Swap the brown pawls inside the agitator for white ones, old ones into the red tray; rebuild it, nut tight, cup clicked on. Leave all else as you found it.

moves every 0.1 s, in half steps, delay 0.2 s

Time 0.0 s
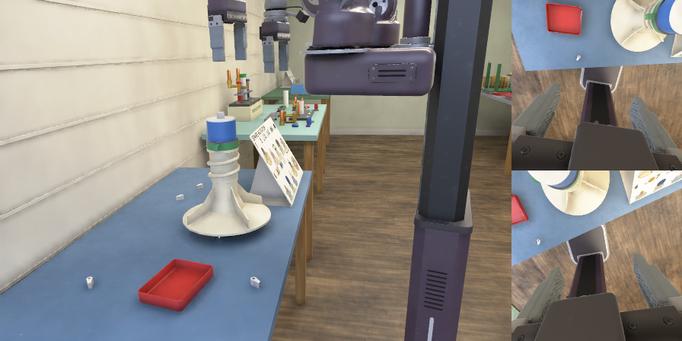C517 R516512539501600500545500589094e554398528 L484501489500600501545500589094e519396453

hold
R500504500 L502502499
R500512500e500512500 L502512499e500512500
R502524499e502526499 L500526500e500526500
R502536499e502538499 L500538500e500538500
R500546500e496544501 L500546500e499542503
R500554500e491548504 L500552500e495546504
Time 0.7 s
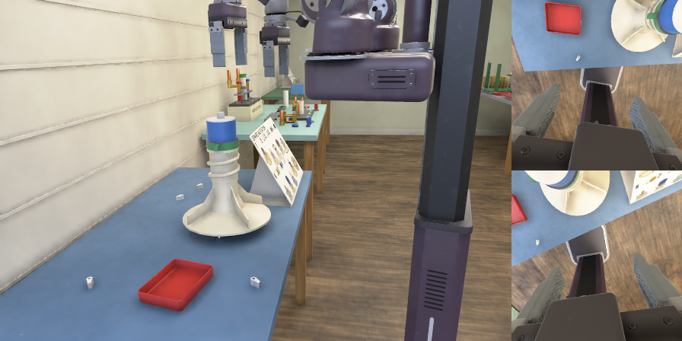C517 R516517539501600500545500589094e554403528 L484506489500600501545500589094e519401453

R502548499e496546501 L500548500e499544503
R502542499e502542499 L502542499e500542500
R501540497e500542500 L502540499e502542499
R501542497e500542500 L502542499e500542500
R500542500e500542500 L499542498e500542500
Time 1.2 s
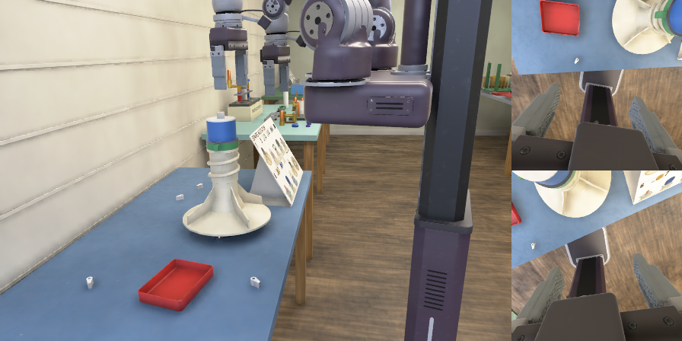C517 R516530539501600500545500589094e553415528 L484519489500600501545500589094e519413454

R500542500e500542500 L500542500e500542500
R502542499e500542500 L500542500e500542500
R500540500e502542499 L502542499e502542499
R500540500e502542499 L502540499e502542499
R500540500e502542499 L502540499e502542499
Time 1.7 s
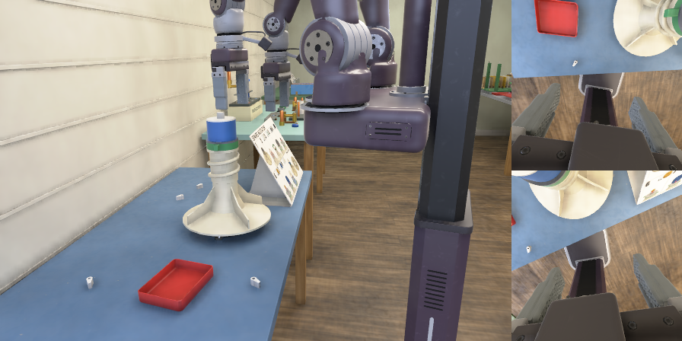C517 R516541539501600500545500589094e552426528 L484530489500600501545500589094e518424454

R502542499e502542499 L500540500e502542499
R502540499e502542499 L500540500e501542497
R502536499e506540498 L500536500e505542496
R500524500e509532496 L502526499e506534493
R500512500e507518497 Le505518496
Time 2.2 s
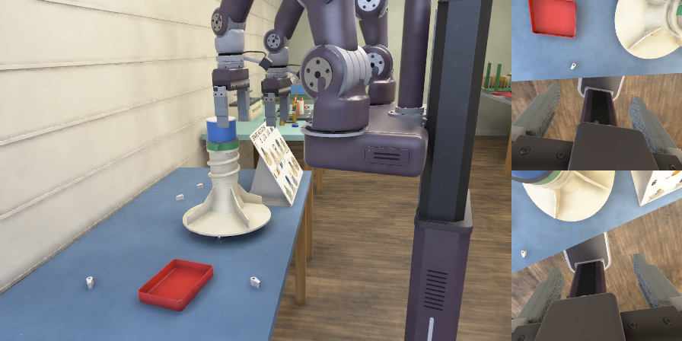C517 R516552539501600500545500589094e553437528 L484541489500600501545500589094e519435453

hold
hold
hold
hold
R497494482501494502500 L495504482
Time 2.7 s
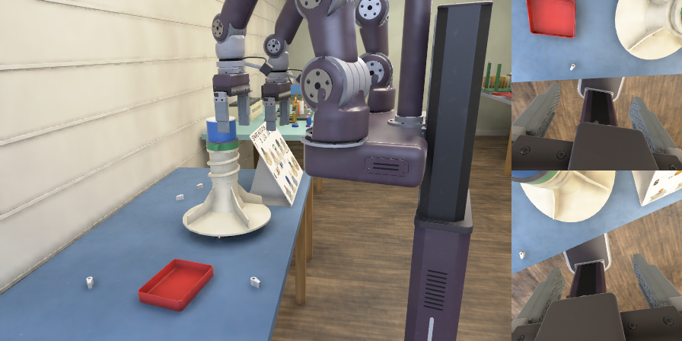C517 R515553539501600500545500589094e554439528 L484542489500600501545500589094e520437453

R490486463501488502500 L488506464497500499500
R485476444501484502500 L482506447
R481470428500478500500 L476508437
R477464412500472500500 L470512422
R473460401498470501500 L466514410
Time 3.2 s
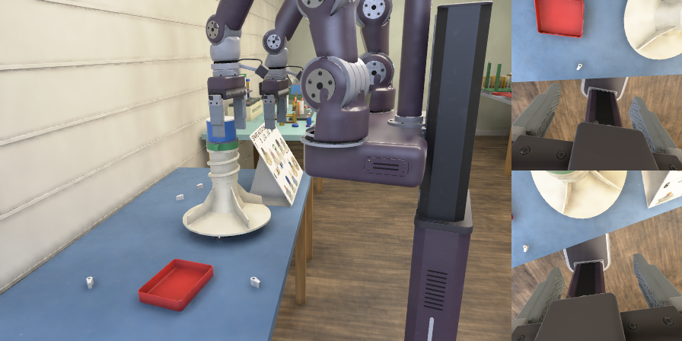C517 R513549528500600501535499594094e557438523 L480544479500600500545500589094e519437449

R471460397497468499500 L466514406
R475460400497468499500 L467514408
R479464412497472499500 L469512420498500501500
R482470425496478501500 L475510435
R486478446498482501500 L481506451
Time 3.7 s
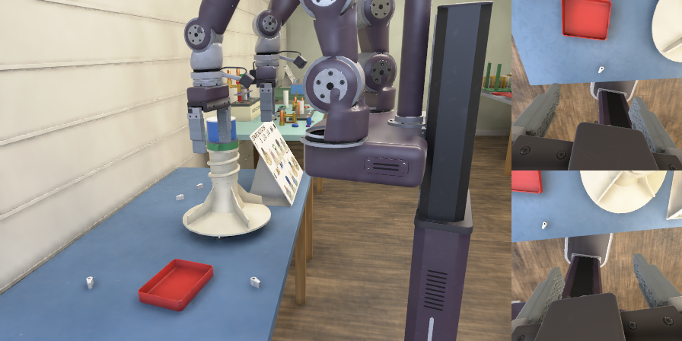C517 R506539504500600501508499600094e558437516 L471547456501600501545499589094e514437443

R489484461497488499500 L488504464
R494492479497494499500 L493502481
hold
L500500500
hold
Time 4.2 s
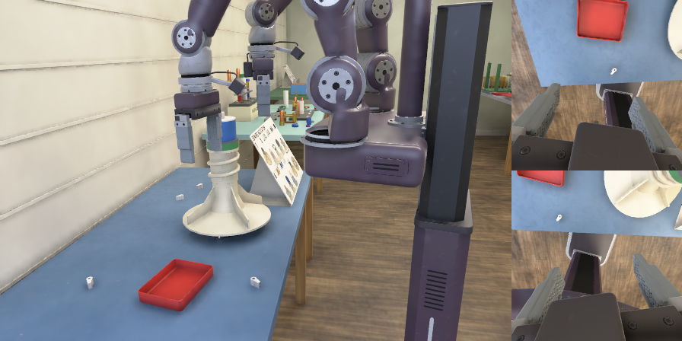C517 R504535495500600500499500600094e557437513 L468548448500600500545500589094e512438440

hold
hold
B502498501
B508492504
B517484509
L500500506500500500500 B527476513
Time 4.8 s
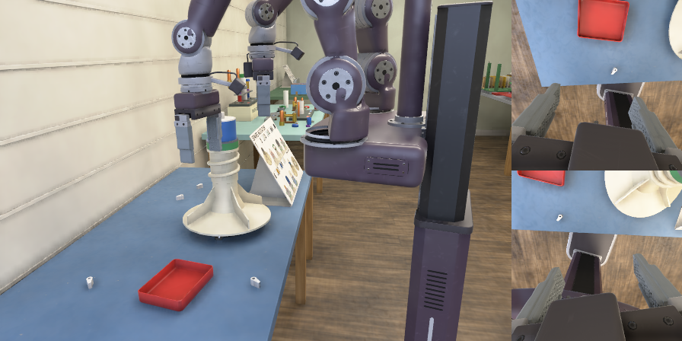C517 R504535495500600500499500600094e556437515 L468548448500600500545500589094e512438442

B535469517
L498500505 B542463520
B546459522
B549457523
B550456524
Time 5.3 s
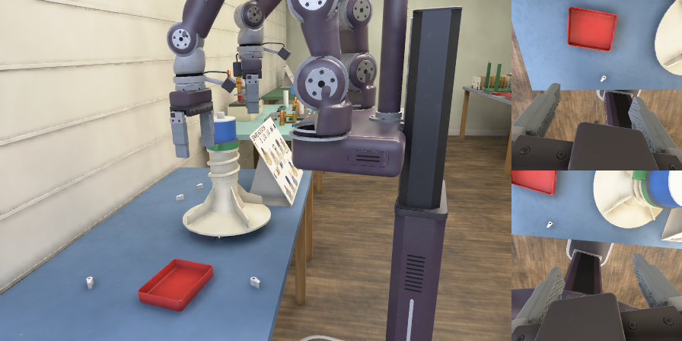C517 R494535512500600500493500600094e544437537 L461548463500600500540500592094e504438461

B549457524
B545460523
B540465520
B534470516
B526477512
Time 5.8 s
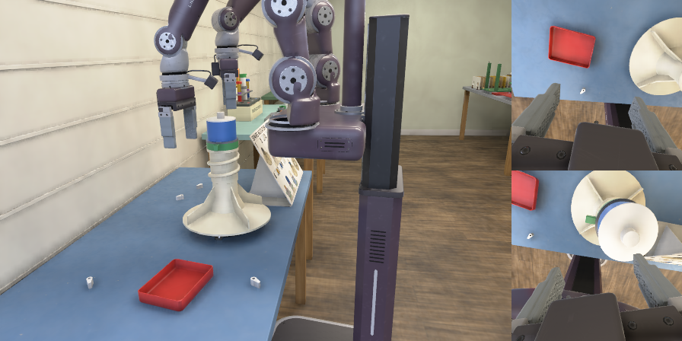C517 R476536539500600500484500599094e526437565 L448548487500600500531500595094e493438486

B516485508
hold
hold
hold
hold
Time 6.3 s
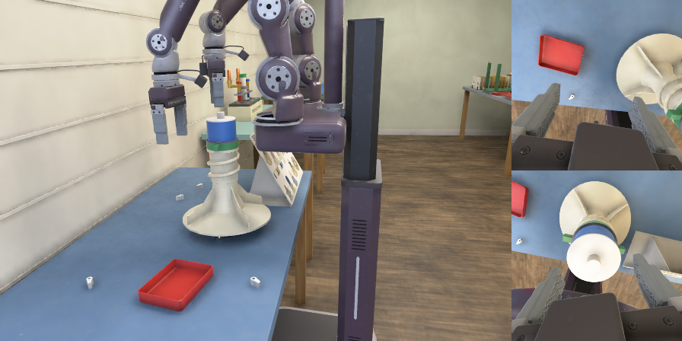C517 R470536546500600500481500598094e520437573 L444548493500600499529500596094e489438493

hold
hold
hold
hold
hold
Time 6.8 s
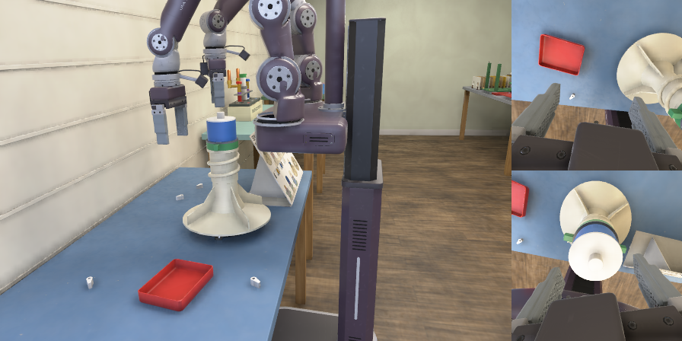C517 R471536545500600500481500598094e520437573 L444548493500600500529500596094e489438493

hold
R506512501
R512524498
R510532498
R504534499
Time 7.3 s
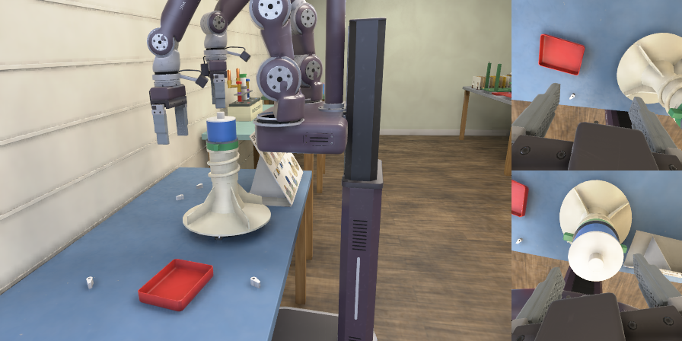C517 R472538545500600500481500598094e519438572 L444548493500600500529500596094e489438493

R502536502
R500536500
R500536500
R500536500
R502536502
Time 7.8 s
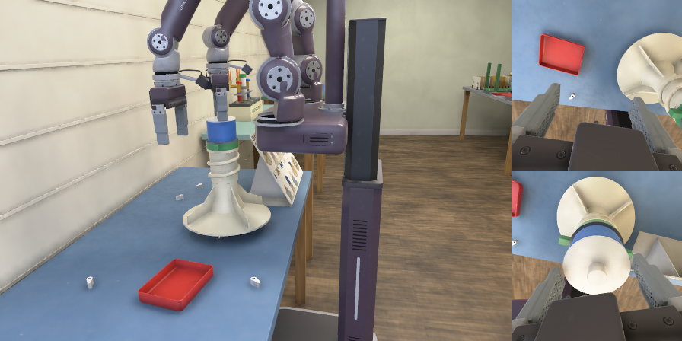C517 R472548545501600500481500598094e514440569 L444548493500600500529500596094e489438493

R502536502
R500534500
R500532500
R500518500
R500506500
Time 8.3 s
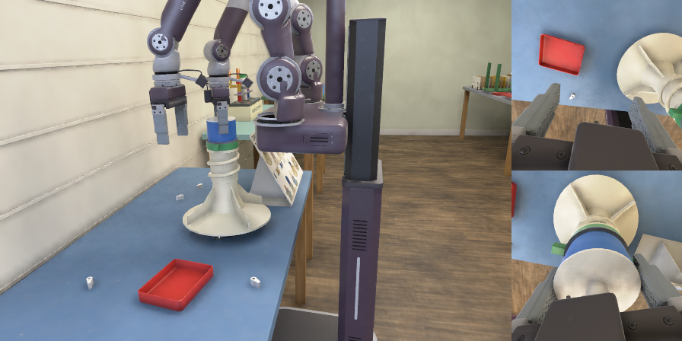C517 R472558545500600500481500598094e508444566 L444548493500600500529500596094e489438493

hold
hold
R502498502500500500460 L500500500500500500460
R502498502500500500460 L500500500500500500460
R502500500500500500460 L502500502500500500460
R500500500500500500490 L502498502500500500486
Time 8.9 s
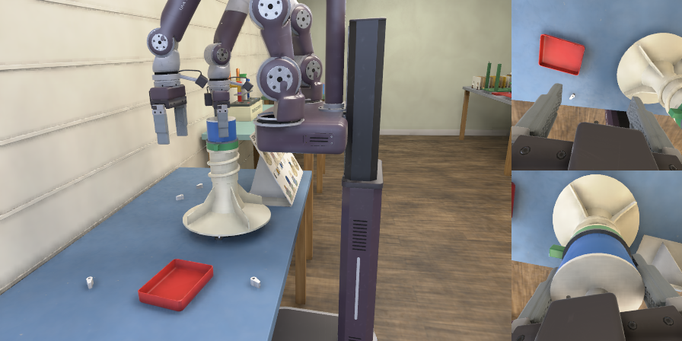C517 R472558545500600500481500598090e508444566 L444549492500600500529500596058e488438493

R500500500500500500490
R500500500500500500490
R500496500 L500500500
R500480500
R500458500 L502500502500504500500
R502442502 L508498511500520500500
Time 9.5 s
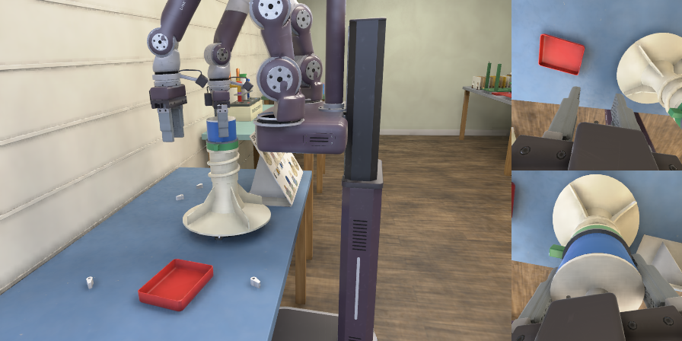C517 R472558545501600500481500598090e509444566 L444548493500600500529500596044e489438493

R503442506500502500500 L514498522500540500500
R500452520500504500500 L516498531500556500500
R500466541500508500500 L519498537500568500500
R497492568500514500500 L522498539502572500500
R497518588502518500500 L522498539502572500500
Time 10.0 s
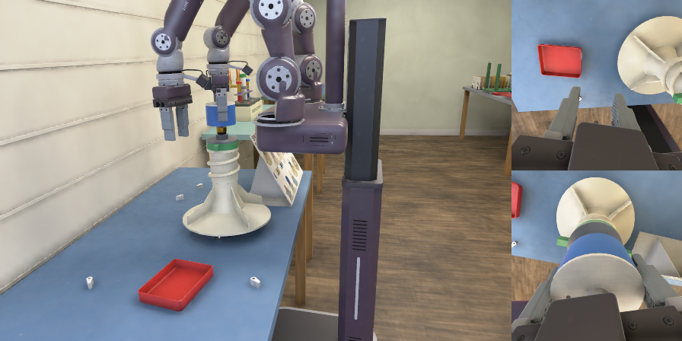C517 R472544548500600500483500599090e517439573 L447548497500600499557501582044e491437495

R495542603502522500500 L522498539502574500500
R495560611502524502500 L522498539502574500500
R495572611502526502500 L522498539502572498500
R496580607502526502500 L522498539500574498500
R495586603504526501500 L522498539500574500500
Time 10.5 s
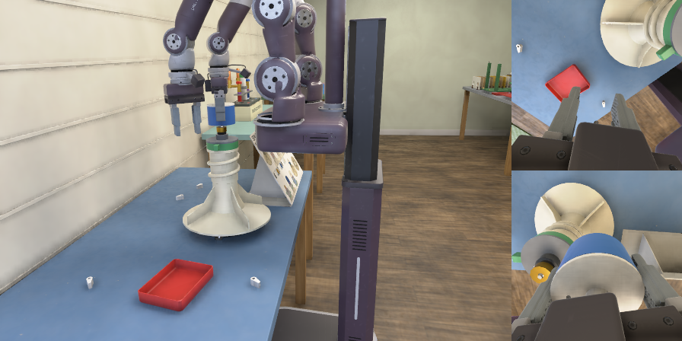C517 R471553572500600499502501600090e511441581 L452548508499600500596501528044e495437498

R497590600504526501500 L522498539502572500500
R498592598502526502500 L524498538502572498500
R498592596502526502500 L522498539502574498500
R497592598502526500500 L522498539502574498500
R497592598504524499500 L522498539502574500500
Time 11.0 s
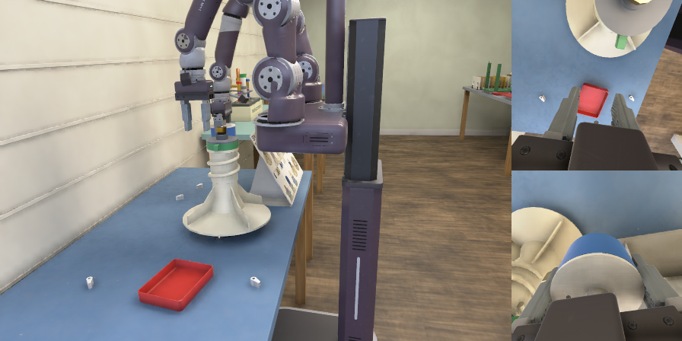C517 R469576598500600499525501597090e492455596 L458547518500600499592500462044e498436500

R498592596504524501500 L522498539502572500500
R498592596502526502500 L522498539502572498500
R498592596502526502500 L522498539502574498500
R498592596502524502500 L522498539502574498500
R499592588502522502500 L522498539502574500500
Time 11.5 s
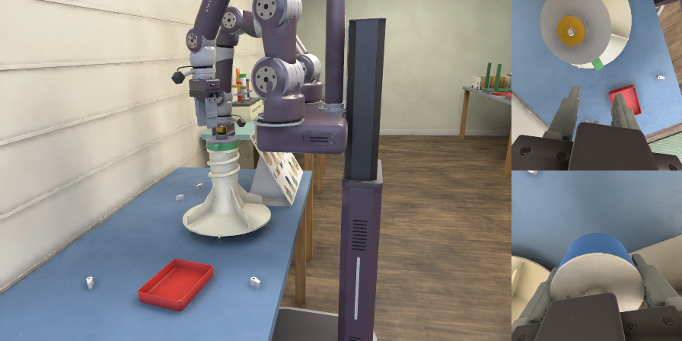C517 R468600622501600499546501589090e482478617 L464547528500600499548499412044e500436503

R500590575502520502500 L522498539502572500500
R500584553502514502500 L522498539502572498500
R502576530502508502500 L522498539502572498500
R500556512 L519502535502570498500
R501538504502502500500 L518508531502562498500
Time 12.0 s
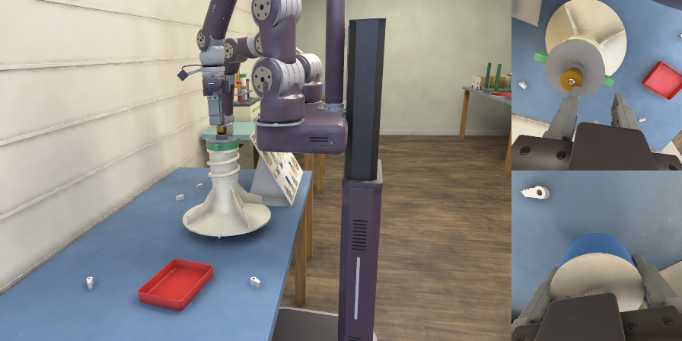C517 R467624641500600499561501580090e481501631 L469547539500600499482499402044e500437507

R500524500 L512514522502542500500
R502518498 L508516511502522500500
L504512501
hold
hold
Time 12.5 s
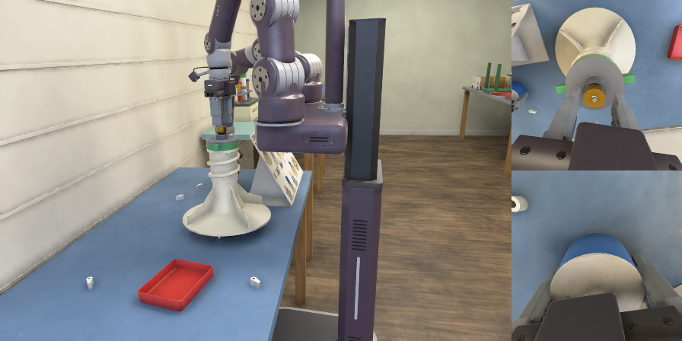C517 R467632642500600500562500579090e481507631 L473549545500600500445499417044e499438511

hold
L495506505
L490512510
R502506498 L491516508
L496518503
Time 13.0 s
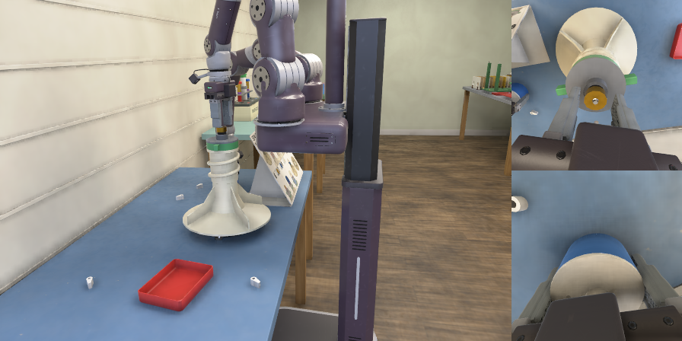C517 R467632642500600500562500579090e481507631 L472551546500600500445500416044e497439513

L500512498
hold
hold
hold
R500498500
L500500500
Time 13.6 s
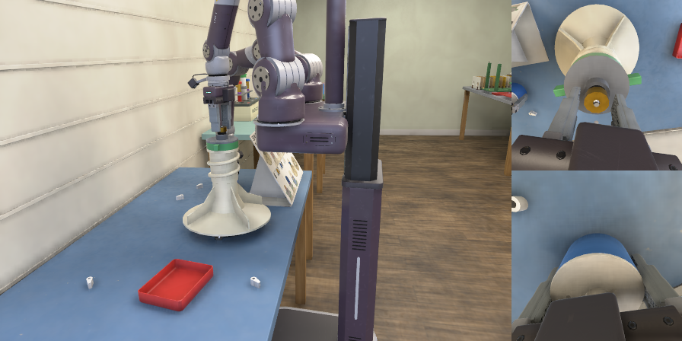C517 R467632642500600500562500579090e481507631 L471554546500600500445500416044e496440514

hold
hold
hold
R502500498500500500514 L502500498500500500460
L502500498500500500460
L502500500500500500468
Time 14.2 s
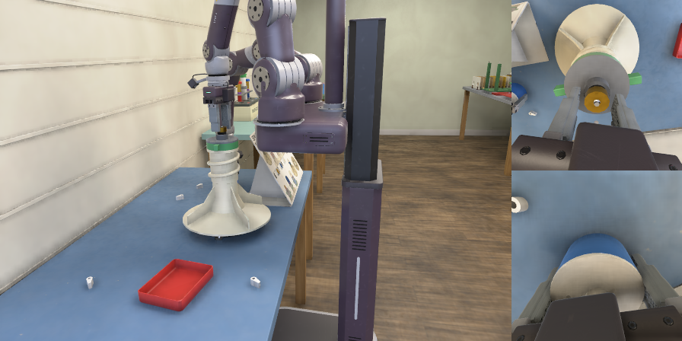C517 R467632642500600500562500579094e481507631 L471554546500600500445500416032e496440514

hold
R500496500 L502500500500490500500
R502488500 L502500500500448500500
R504478497 L502500500500404500500
R502462498 L502500500500384502500
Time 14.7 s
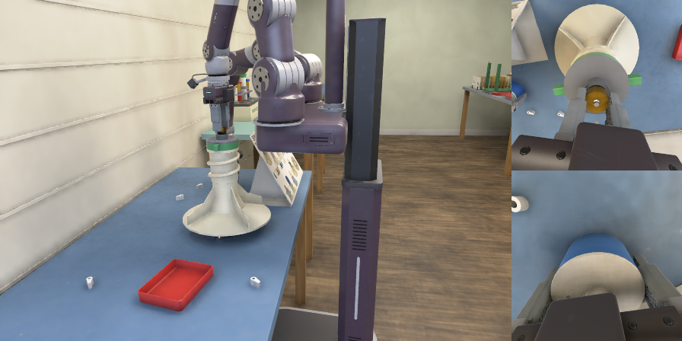C517 R467631642500600500562500579094e481506631 L471554546500600500458500409029e496440514

R500450500 L502500500498380502500
R500442500 L502500502498378500500
R502438498500500500500 L502500502500378500500
R503434493 L500500502500380500500
R504430489 L500500502498380502500
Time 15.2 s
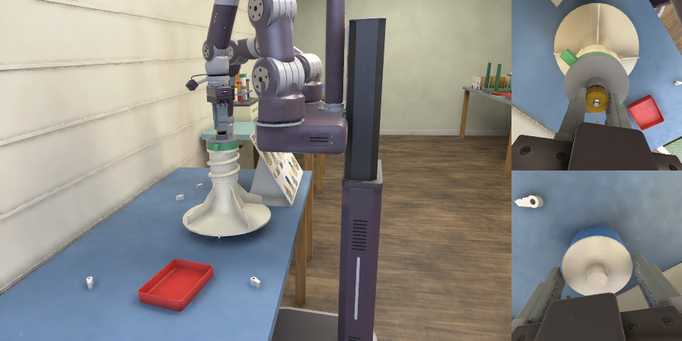C517 R467618642500600500562500579094e483493630 L471554546500600500560500420029e496440514

R506428480 L500500502498378502500
R509426472 L501500504500380502500
R513424461 L501500504500380502500
R514424455 L499500504500380502500
R513424453 L499500504500378502500
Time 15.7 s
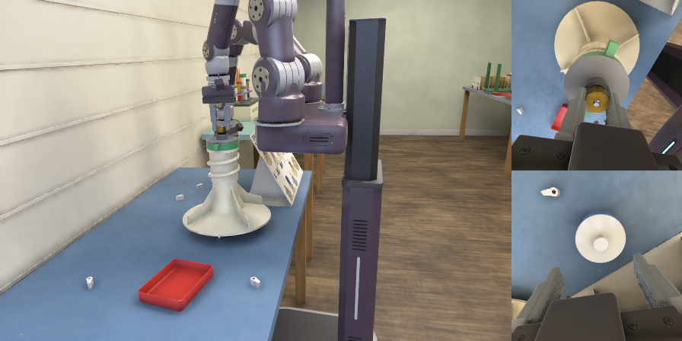C517 R469598636500600501562500579094e487475623 L471554546501600499599500515029e496440514

R513424453 L499500504501380504500
R513424451 L496500503499380504500
R515424450 L496500503498380502500
R515422450 L496500503498378502500
R513424451 L496498503498380502500
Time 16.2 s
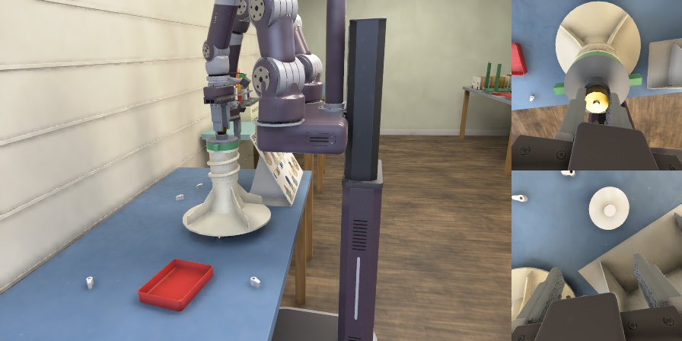C517 R473578623500600501562500579094e496457609 L471553546501600500532500595029e496440514

R511424451 L496498501498380502500
R513426453 L496498501498380502500
R512430457 L496498501498378502500
R510438459 L496498501496378503500
R508448466 L498498500496380503500
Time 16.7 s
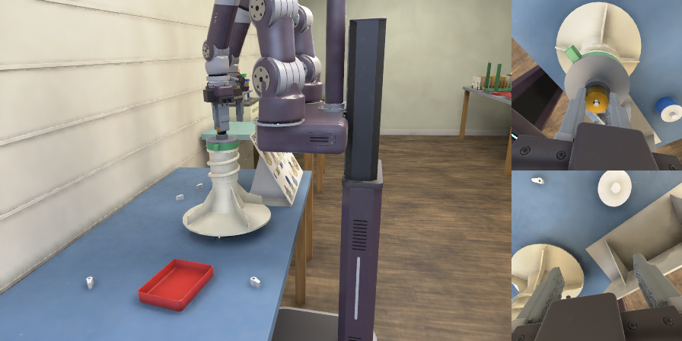C517 R476558612500600501562499579094e511443596 L471553546501600501431500572029e496440514

R507458472 L498500498498382502500
R506468478 L498500498498380502500
R503478485 L498500498498390502500
R500488492 L500500498498434502500
hold
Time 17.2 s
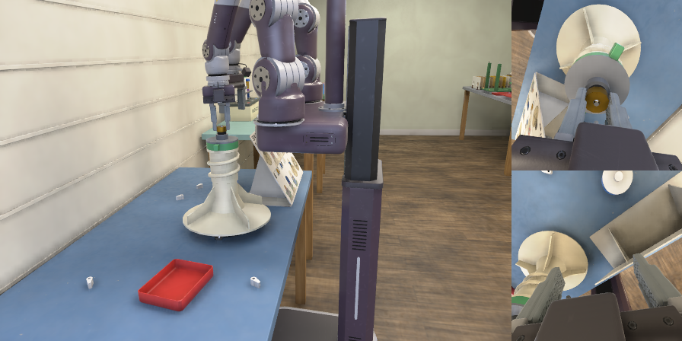C517 R478548605500600501562500579094e521438590 L471553546501600500403501474029e496440514

hold
hold
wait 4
L500500498498498502514
L500500498498498502513
L502498498500500500500
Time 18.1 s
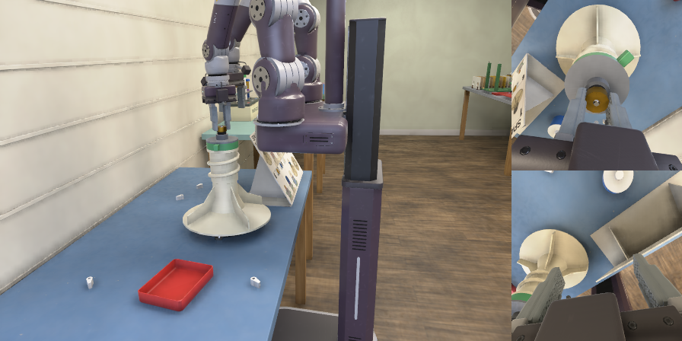C517 R478548605500600500562500579094e521438590 L471553546501600500406501465034e496440514

hold
L500500500500512500500
L500500500500552500500
L500500500500594500500
L500500500502616500500
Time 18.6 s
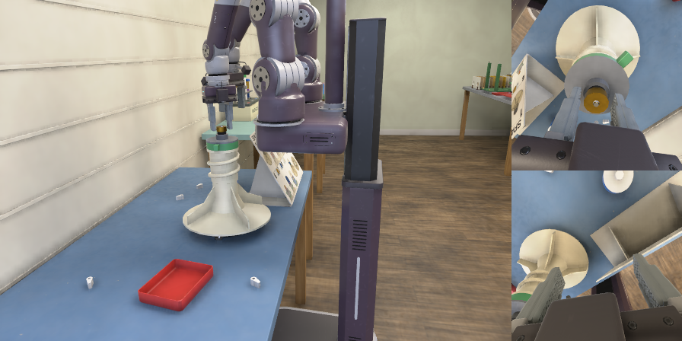C517 R478548605500600500562500579094e521438590 L471553546500600500404500471042e496440514

L500500500502620500500
L500500498500620498500
L500500498500618498500
L500500500502618498500
L502498500502618500500
